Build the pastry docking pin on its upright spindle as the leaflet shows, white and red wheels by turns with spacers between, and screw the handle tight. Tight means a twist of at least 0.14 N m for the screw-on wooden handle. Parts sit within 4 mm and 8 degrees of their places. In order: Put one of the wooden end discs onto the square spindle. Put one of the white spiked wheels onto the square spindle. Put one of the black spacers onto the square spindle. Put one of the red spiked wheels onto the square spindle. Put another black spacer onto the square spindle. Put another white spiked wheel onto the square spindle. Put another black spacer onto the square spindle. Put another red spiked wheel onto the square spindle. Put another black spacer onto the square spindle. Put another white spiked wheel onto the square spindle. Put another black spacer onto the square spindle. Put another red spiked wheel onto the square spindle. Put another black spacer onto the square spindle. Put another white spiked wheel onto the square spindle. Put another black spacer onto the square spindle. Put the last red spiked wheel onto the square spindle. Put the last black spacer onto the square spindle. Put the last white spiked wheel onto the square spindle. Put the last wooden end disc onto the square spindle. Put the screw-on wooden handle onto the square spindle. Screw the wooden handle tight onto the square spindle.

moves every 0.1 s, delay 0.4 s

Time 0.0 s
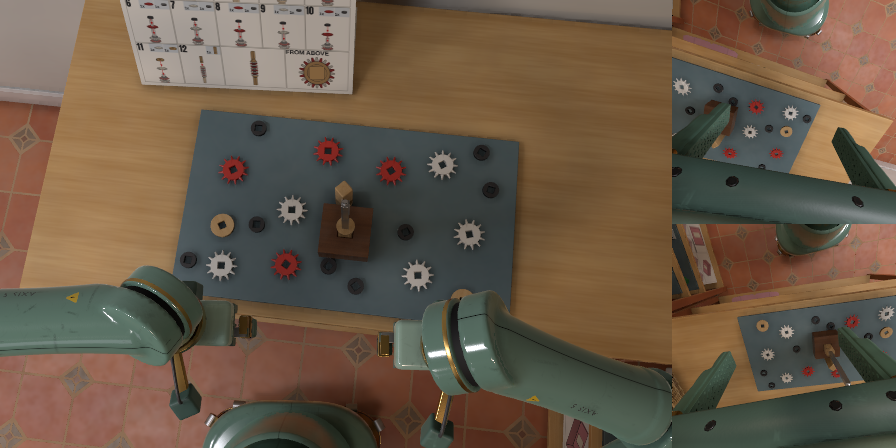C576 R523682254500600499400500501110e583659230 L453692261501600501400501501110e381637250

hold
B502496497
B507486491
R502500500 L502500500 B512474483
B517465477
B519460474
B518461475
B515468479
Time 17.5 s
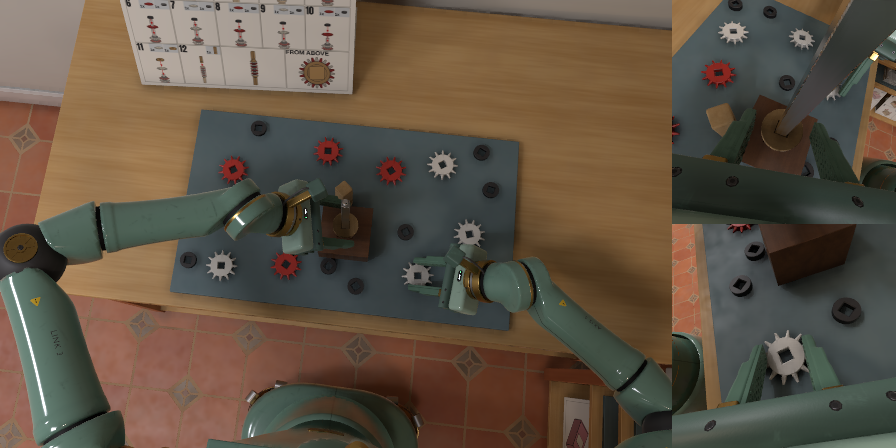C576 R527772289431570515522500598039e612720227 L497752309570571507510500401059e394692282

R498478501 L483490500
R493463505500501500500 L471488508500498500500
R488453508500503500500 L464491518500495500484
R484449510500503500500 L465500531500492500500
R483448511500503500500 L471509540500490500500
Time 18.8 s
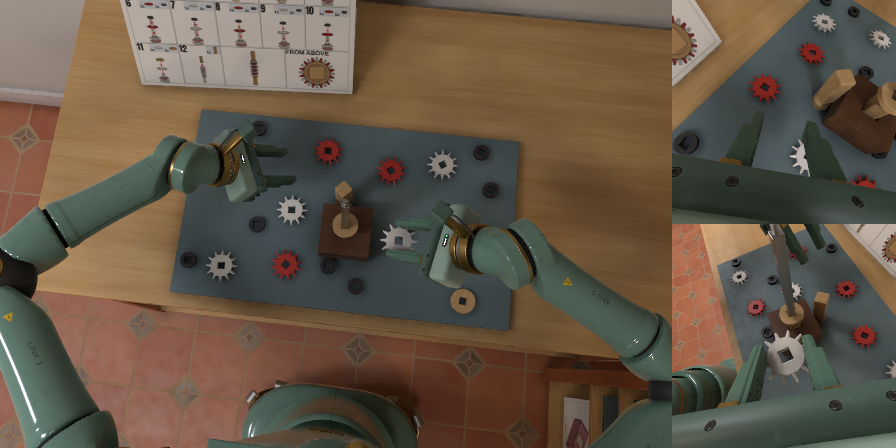C576 R514728297433571522531500595039e609705242 L469754338566571524535500406043e382695275

R496485502 L484515529501491501500
R499495500 L491516515501493500500
L497511506
hold
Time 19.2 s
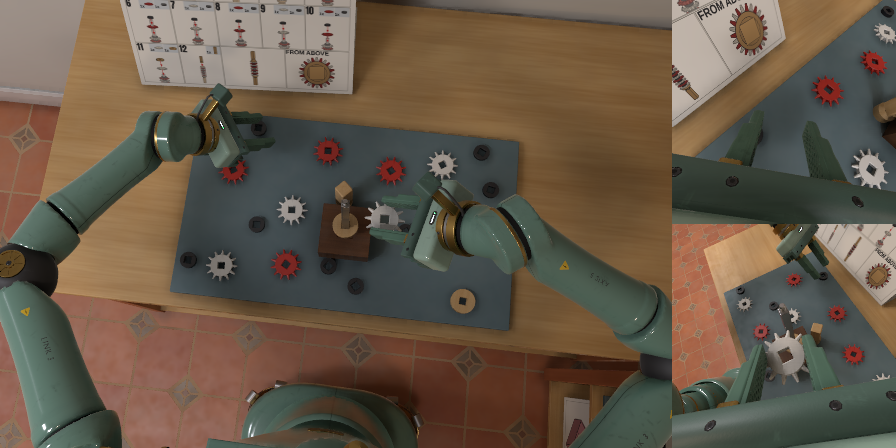C576 R508710301434571525535500594039e603696251 L457760357562571535550499413043e387701277

hold
hold
hold
hold
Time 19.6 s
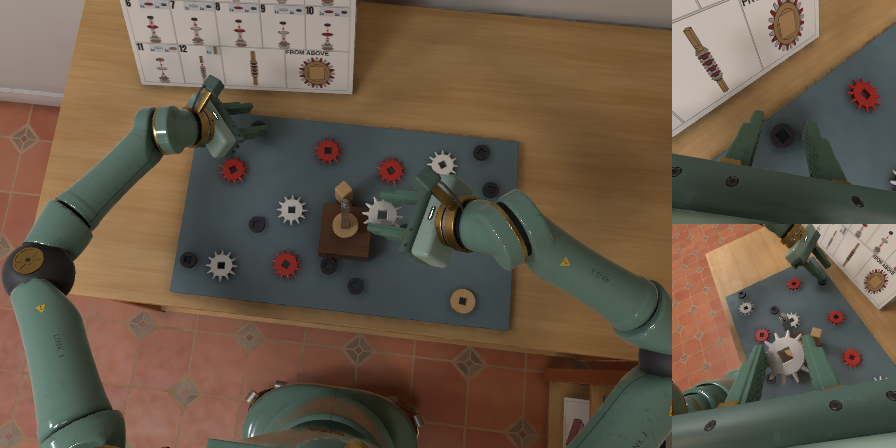C576 R508707301433570525535500594039e602695252 L454766363559570540556500417043e391705279

L500498500
hold
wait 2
R491499503500501500500
R482498508
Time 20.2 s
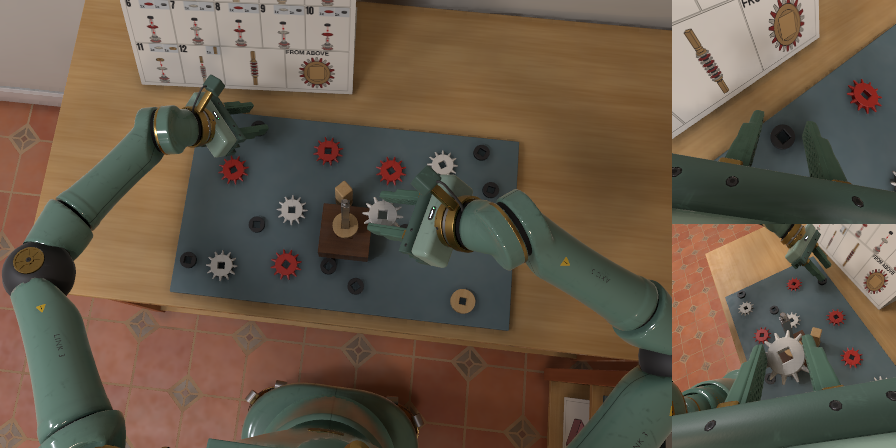C576 R508707301433570525535500594039e602695252 L454766363558571540556500417043e391705279

R475498511
R473499512
R479503509
R487508505501500500500
R494511502
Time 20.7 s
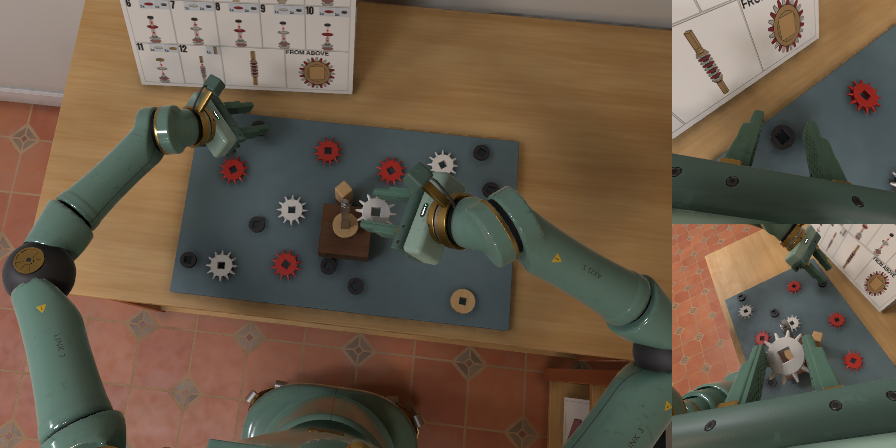C576 R504707303434570525536500593039e599694255 L454765363558571540556500417043e391705279

R498510500
R500505499
hold
hold
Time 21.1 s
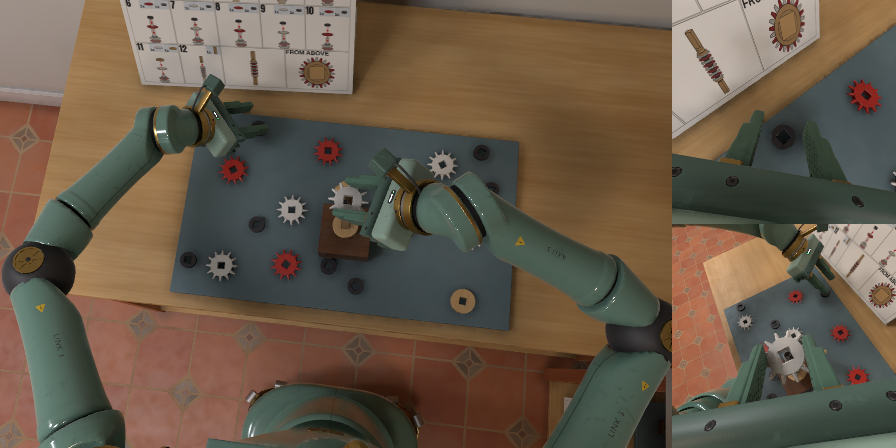C576 R495709307434571525536500593039e592694261 L454766363558571540556500417043e391705279

hold
R500501500
R500503500
R499504500
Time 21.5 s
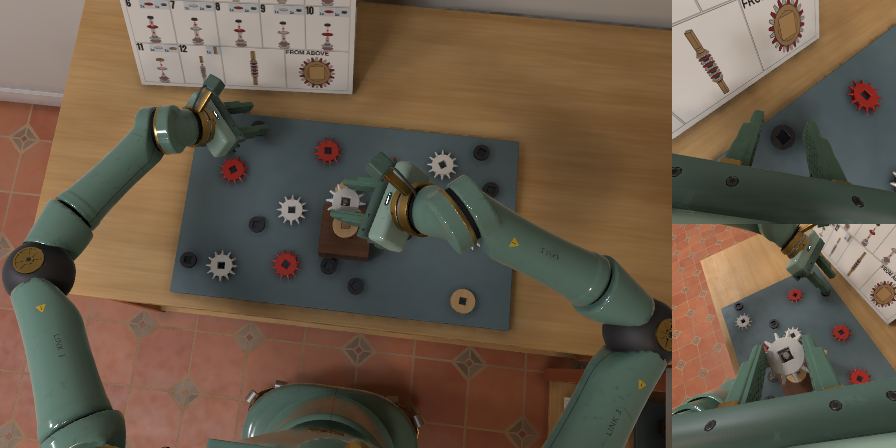C576 R495712307434570525536500593039e591696261 L454766363558571540556500417043e391705279

R500504499
R500505499
R500505499
R500503500
R500501500
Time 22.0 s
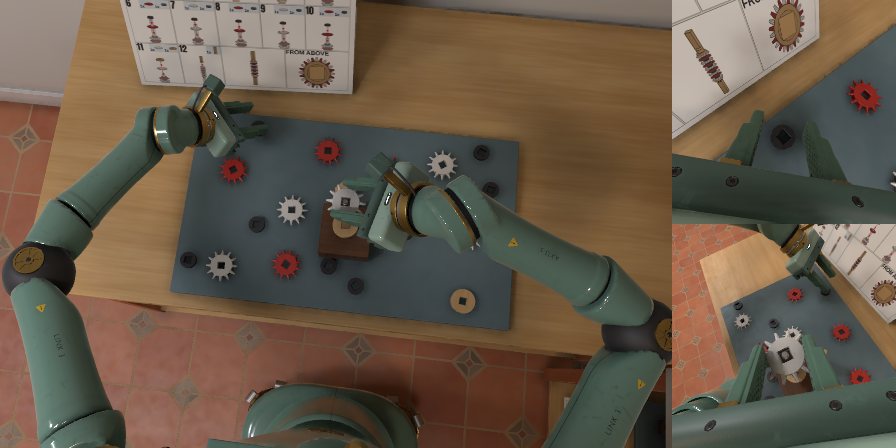C576 R494713307434570525536500593039e591697261 L454766363558571540556500417043e391705279

R500500499
hold
hold
R500509499 L501507498
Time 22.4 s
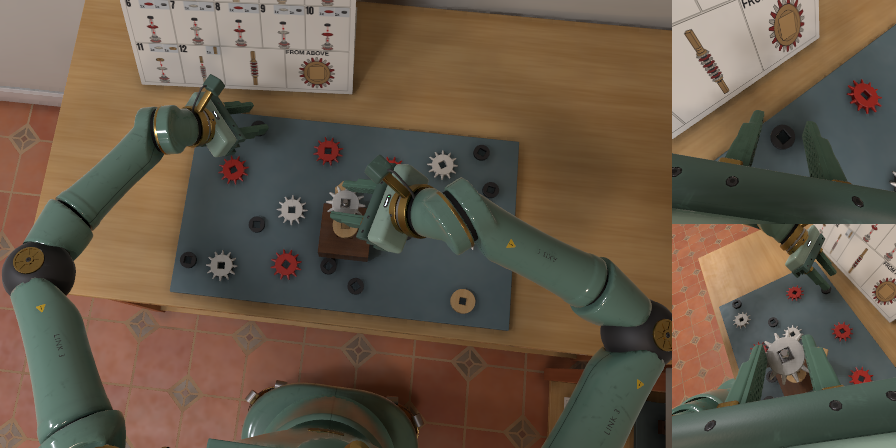C576 R494715307434570525536500593039e592698261 L454766363558571540556500417043e391705279

R500520500 L501514497
R500532500 L501517497
R501539500 L501514498500499500500
R501542499 L500508499
R500543499500500499500 L500502499500500500460
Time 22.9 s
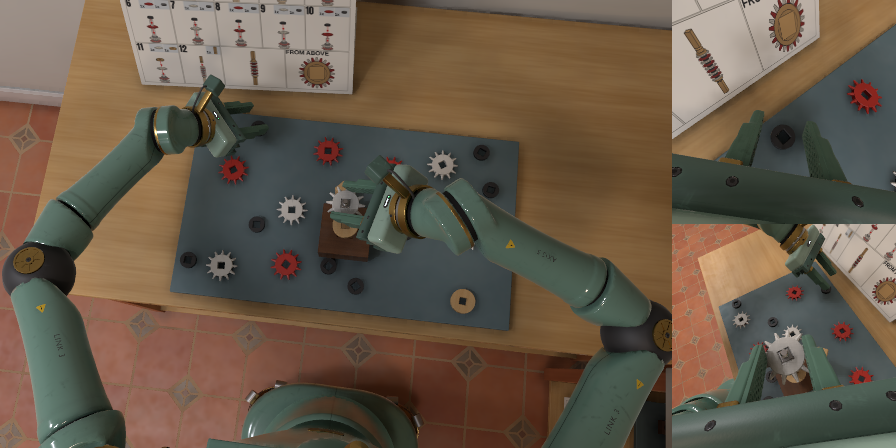C576 R494716307434570525536500593039e592699260 L454767363558571540556500417043e391706279

R500539499 L500499500500500500460
R500534499 L500500500500500500471
R501525499
R500516499 L500499499
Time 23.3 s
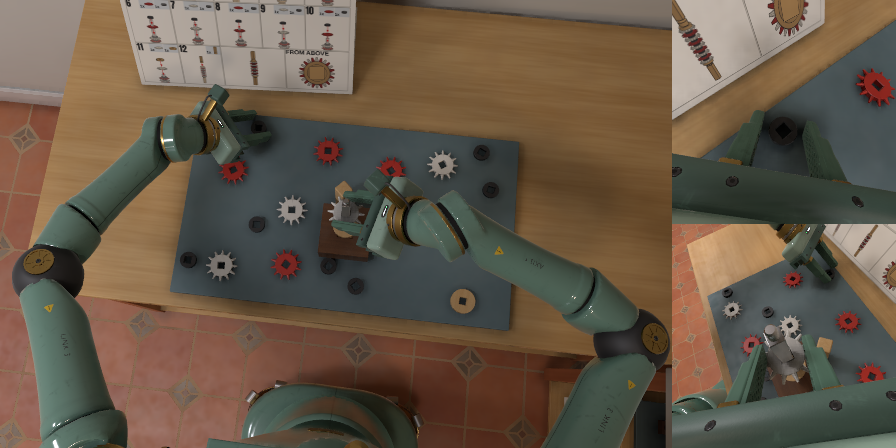C576 R495732307434570525536500593039e592707258 L454773362558571540557500418043e392709278

R500507499
R500501499500500500531
hold
R500499500
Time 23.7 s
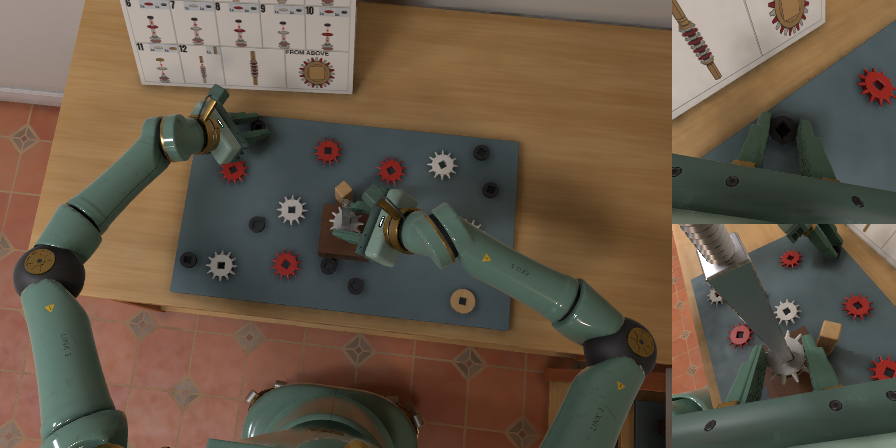C576 R494747307434571525536500593039e592715255 L454773362558571540557500418029e393709278

hold
hold
hold
R508494496 L501490498
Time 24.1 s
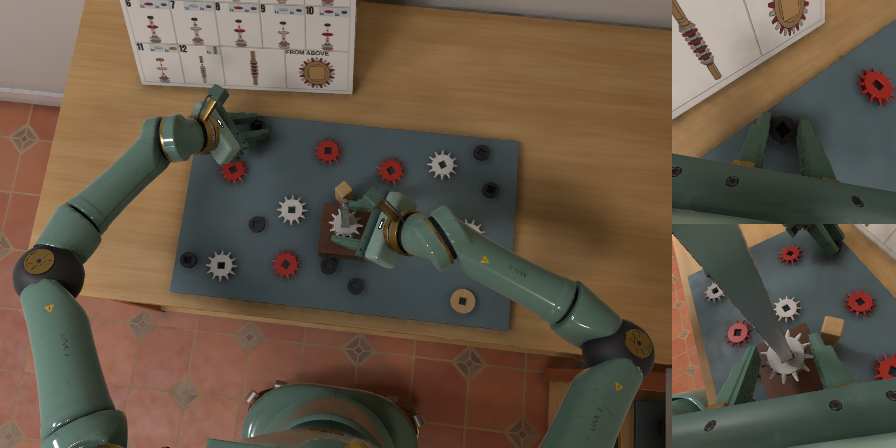C576 R495749307434571525536500593068e592716255 L454773362558571540557500418029e392709278

R517490495 L503480496
R527489504499501498500 L508470487e488474500
R532493517498503496500 L513464478
R528502532498505495500 L516462472499501501500
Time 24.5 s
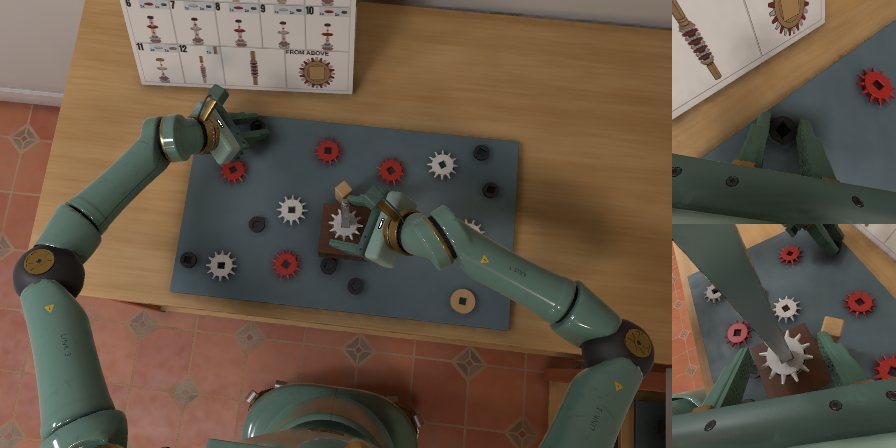C576 R495749307434571525536500593070e592716255 L454773362558571540557500418029e392709278

R521511543497506494500 L519464469
R517515547497506493500 L520464468499501500500
R516518546497506493500 L520464468
R513526538498505495500 L520463467
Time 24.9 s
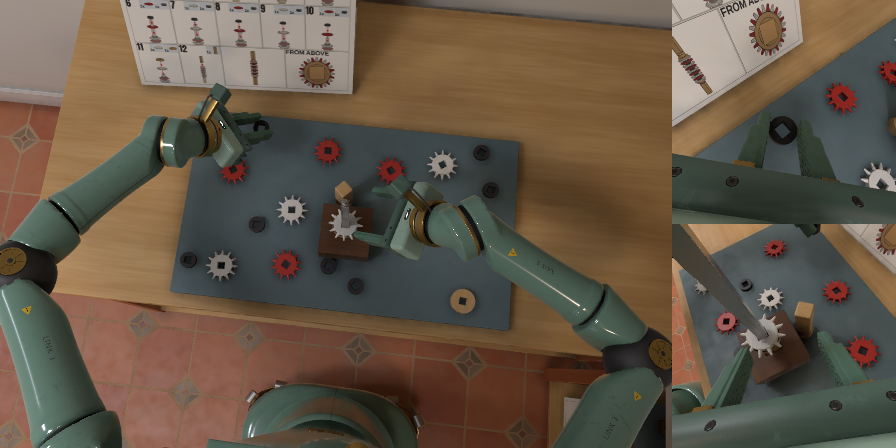C576 R506745312437573526539500592070e597711252 L459759356558570541557501418029e387699278

R510534529499504496500 L520464468
R506534516499503497500 L520464468
R502525506 L520464468500501500500
R500514501 L520463468
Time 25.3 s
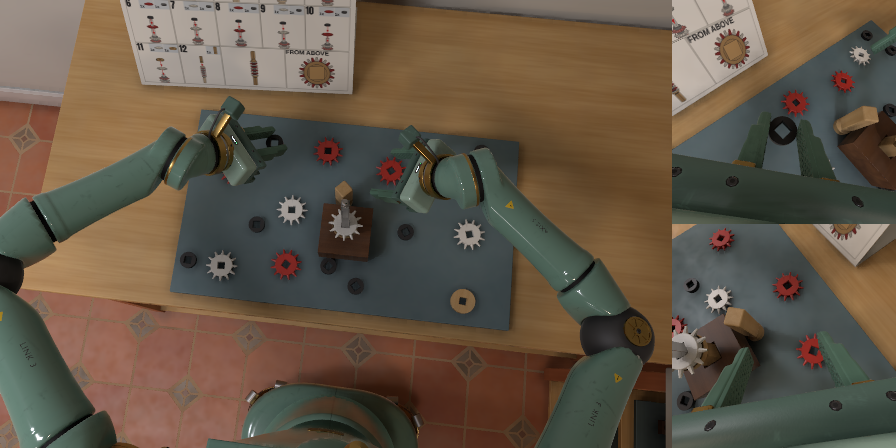C576 R513753332446580527546501589070e589709259 L467744343558571540557500418029e383686276

L520463468
Re500501500 L520463468499501501500e507475498
L521464468e508474498
L523467471500501500500e512477500
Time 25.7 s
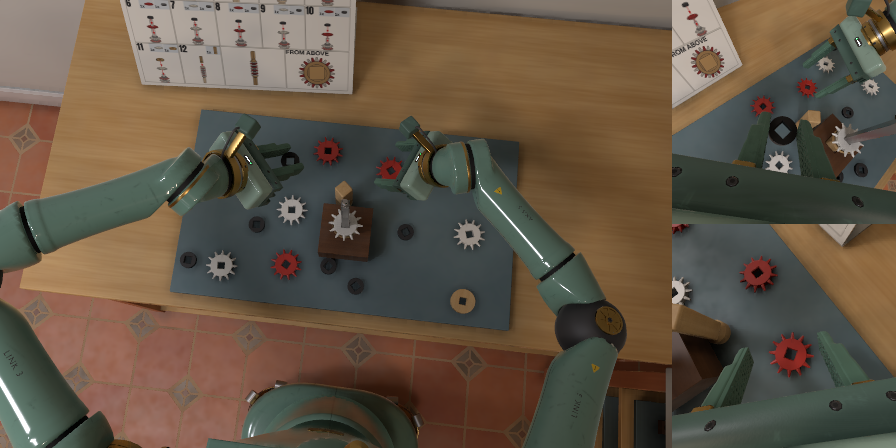C576 R515765338450582527549501587070e582713262 L476728330559570540556500417029e381676274

L525473474
L527484482
R500500499 L526497490
L518505496
